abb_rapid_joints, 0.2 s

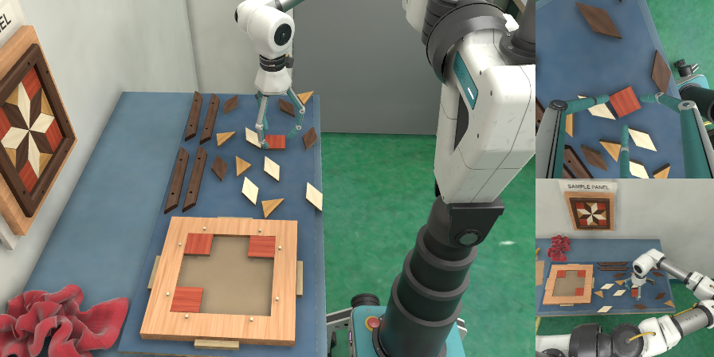R joints 91 79 -100 121 -96 80 99, 374 -317 42, 0 0 -100, -55 84 0, 68, tips 0 -41 199, 35 20 199, -35 20 199. Torso joints 340. Base. Camera 336 621 799, 4 -72 -70, -100 -4 -2
MoveAbsJ [90.9,78.9,-100.0,120.9,-96.4,80.3,99.2], vmax, fine, tool0;
g_MoveTo 68.5;
Set_thumb [0.0,-40.6,199.2];
Set_index [35.3,20.0,199.2];
Set_middle [-35.4,20.3,199.2];
Set_torso [339.7];
Set_base [0.0,0.0,0.0];

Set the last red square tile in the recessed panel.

MoveAbsJ [90.7,79.3,-100.0,120.7,-96.8,80.3,101.8], vmax, fine, tool0;
g_MoveTo 69.0;
Set_thumb [0.0,-40.8,199.2];
Set_index [35.6,20.1,199.2];
Set_middle [-35.6,20.5,199.2];
Set_base [0.0,0.1,0.0];
